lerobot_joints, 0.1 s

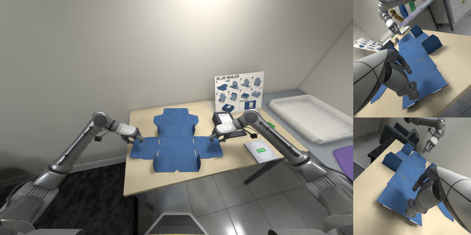R joints 22 49 -22 108 91 -78 -54, 532 -240 65, 0 13 -99, -1 99 13, 12, tips 17 34 120, 17 78 124, 7 47 80, -11 44 71. L joints 17 42 -14 111 85 -84 -52, 522 241 65, 1 -13 -99, -2 99 -13, 12, tips 17 -34 120, 17 -77 123, 7 -47 80, -11 -44 72. Torso joints 765. Base. Head 0 45. Camera 137 0 666, 70 0 -71, 0 -100 0
{"right_j1.pos": 22.2, "right_j2.pos": 48.6, "right_j3.pos": -22.2, "right_j4.pos": 108.4, "right_j5.pos": 91.3, "right_j6.pos": -77.5, "right_j7.pos": -54.1, "right_grip.pos": 12, "right_thumb_x.pos": 17.1, "right_thumb_y.pos": 33.8, "right_thumb_z.pos": 120.2, "right_index_x.pos": 17.1, "right_index_y.pos": 77.8, "right_index_z.pos": 123.9, "right_middle_x.pos": 6.6, "right_middle_y.pos": 47.0, "right_middle_z.pos": 79.9, "right_ring_x.pos": -10.7, "right_ring_y.pos": 43.6, "right_ring_z.pos": 71.1, "left_j1.pos": 17.5, "left_j2.pos": 42.5, "left_j3.pos": -14.3, "left_j4.pos": 111.4, "left_j5.pos": 85.1, "left_j6.pos": -83.9, "left_j7.pos": -51.8, "left_grip.pos": 12, "left_thumb_x.pos": 17.1, "left_thumb_y.pos": -33.5, "left_thumb_z.pos": 120.1, "left_index_x.pos": 17.1, "left_index_y.pos": -77.3, "left_index_z.pos": 123.4, "left_middle_x.pos": 6.6, "left_middle_y.pos": -47.0, "left_middle_z.pos": 80.3, "left_ring_x.pos": -10.6, "left_ring_y.pos": -43.5, "left_ring_z.pos": 71.5, "t1.pos": 764.6, "forward.pos": 0.0, "left.pos": 0.0, "turn_left.pos": 0.0, "pan.pos": 0.0, "tilt.pos": 45.0}

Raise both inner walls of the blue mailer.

{"right_j1.pos": 19.6, "right_j2.pos": 47.7, "right_j3.pos": -18.5, "right_j4.pos": 102.4, "right_j5.pos": 98.3, "right_j6.pos": -77.2, "right_j7.pos": -63.2, "right_grip.pos": 20, "right_thumb_x.pos": 15.1, "right_thumb_y.pos": 24.8, "right_thumb_z.pos": 122.2, "right_index_x.pos": 16.3, "right_index_y.pos": 77.8, "right_index_z.pos": 123.9, "right_middle_x.pos": 6.7, "right_middle_y.pos": 47.0, "right_middle_z.pos": 80.5, "right_ring_x.pos": -10.7, "right_ring_y.pos": 44.2, "right_ring_z.pos": 71.3, "left_j1.pos": 14.9, "left_j2.pos": 41.6, "left_j3.pos": -10.3, "left_j4.pos": 105.7, "left_j5.pos": 91.6, "left_j6.pos": -83.1, "left_j7.pos": -60.2, "left_grip.pos": 20, "left_thumb_x.pos": 15.1, "left_thumb_y.pos": -24.5, "left_thumb_z.pos": 122.1, "left_index_x.pos": 17.0, "left_index_y.pos": -77.9, "left_index_z.pos": 123.5, "left_middle_x.pos": 6.6, "left_middle_y.pos": -47.0, "left_middle_z.pos": 79.5, "left_ring_x.pos": -10.6, "left_ring_y.pos": -43.5, "left_ring_z.pos": 71.5, "t1.pos": 764.6, "forward.pos": 0.0, "left.pos": 0.1, "turn_left.pos": 0.0, "pan.pos": 0.0, "tilt.pos": 44.9}
